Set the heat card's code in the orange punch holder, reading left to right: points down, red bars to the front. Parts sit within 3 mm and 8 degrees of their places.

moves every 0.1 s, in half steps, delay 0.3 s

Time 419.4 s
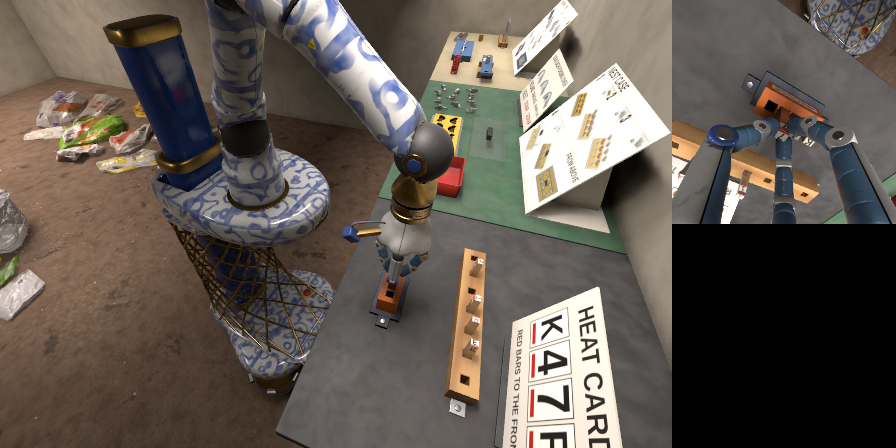C545 R526619335498600500534501594010t500486646i511506646m489506646e470510371

Rt500498500i501501500m498501500
Rt500497500i502501500
Rt500496500i503502500m497502500
Rt500498500
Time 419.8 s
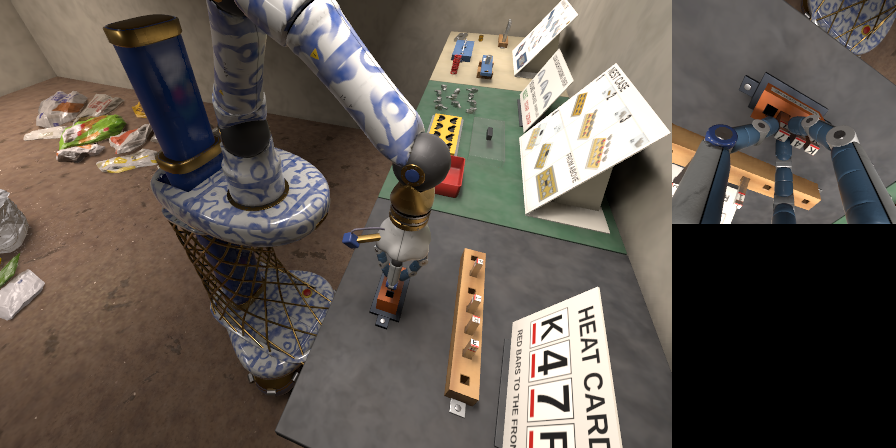C545 R526621335498600500534501594014t500484646i513507647m487507646e471511370

Ri503502500
R500498500m498501500
R500488500t500499500
R501476498500502500500m499501500
R514462490500508500500
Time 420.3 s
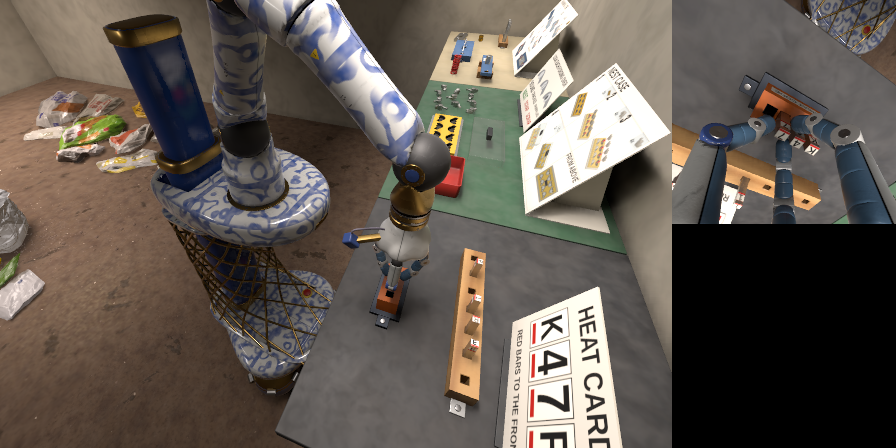C545 R526621335498600500534501594020t500481646i516509647m484509646e471511370

R528454480500520500500
R544464471500548500500
R552480464501574498500
R552492464501590496500
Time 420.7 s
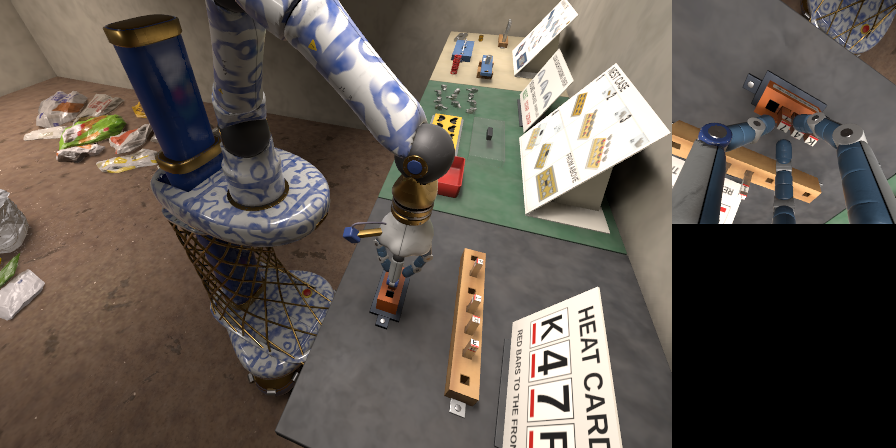C545 R528615334498600500538501593023t500480646i517509647m483510647e471511371

R545496468499596496500
R539498475499598498500
R540498474499598498500
R543500469499596498500
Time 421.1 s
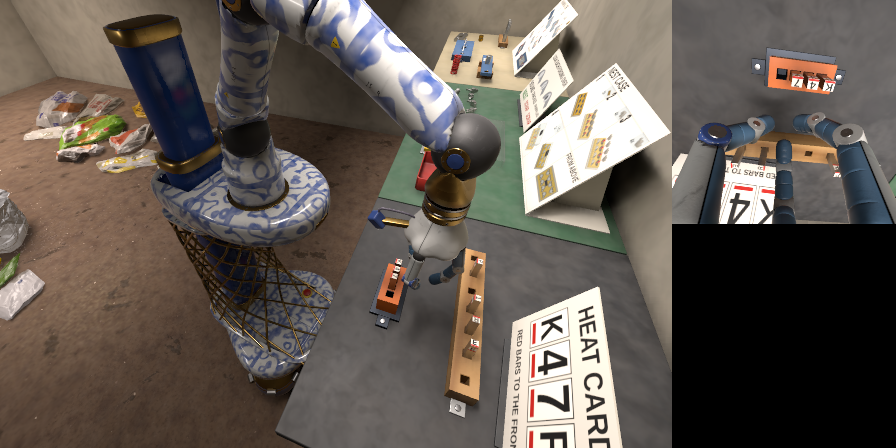C545 R537612327499600501575500566023t500480646i517510647m483510647e477514368

R550502465499592498500
R556508461500570500500
R556512461500546500500
R542516472499522498500
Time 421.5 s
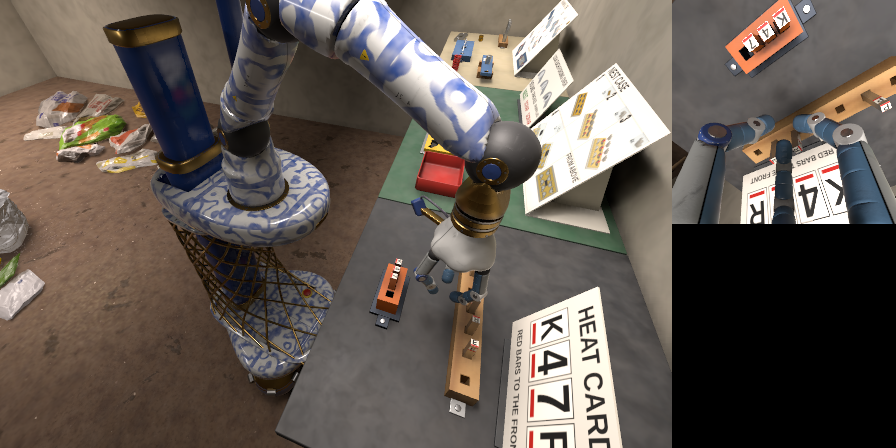C545 R546611321500600500600500501023t500480646i517510647m483510647e485519367

R524516483
hold
R501504498
hold
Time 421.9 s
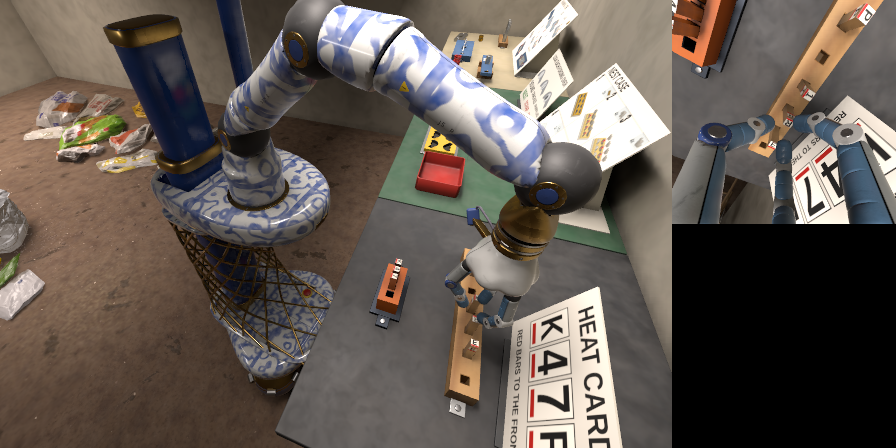C545 R557614314499600501594501465023t500480646i517510647m483510647e495529362

hold
R502502499
R501508498
R501518498
